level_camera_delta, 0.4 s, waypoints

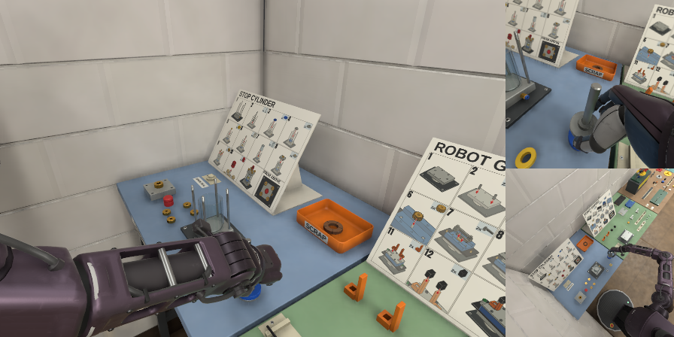R -8 422 421, -26 88 39, 83 0 55, 28, tips 13 11 104, 12 66 105, 6 38 52, -9 35 47, -18 35 43. Base. Camera 1328, 0 44 90, 100 1 0

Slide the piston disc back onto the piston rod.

R500531500499501500485t501512499i501487498m500500500r501499501l501499501 B499501500
